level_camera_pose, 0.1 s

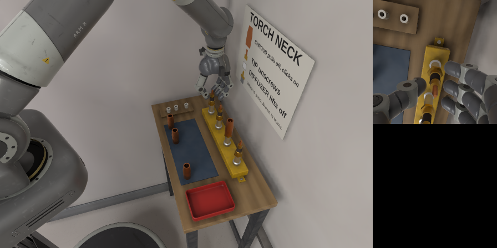R 84 609 742, 0 100 -1, 92 1 39, 25, tips 0 -25 176, 30 22 178, 0 23 178, -30 22 178. Base. Camera 1611, -2 73 69, 100 3 0
R521652435500600499592501539025t500500500i500500500m500500500r500500500 B500500500

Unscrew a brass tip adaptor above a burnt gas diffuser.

R521652435500600499600500492024r500499500
